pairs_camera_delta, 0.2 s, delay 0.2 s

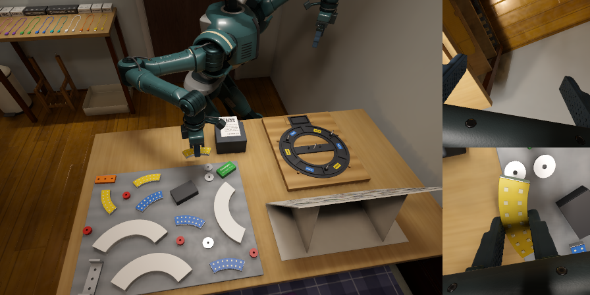R -86 8 880, -2 65 76, 16 75 -64, 29. L 435 -488 1120, -1 65 76, 44 -68 59, 110. Base. Camera 792, 1 -65 -76

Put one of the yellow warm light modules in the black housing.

R: position x=+106 y=-34 z=+18 rotation rx=-0.2 ry=+4.2 rz=+5.3 grip=-29 | L: position x=+0 y=+1 z=+1 | base forward=+0 left=+0 turn_left=+0.0
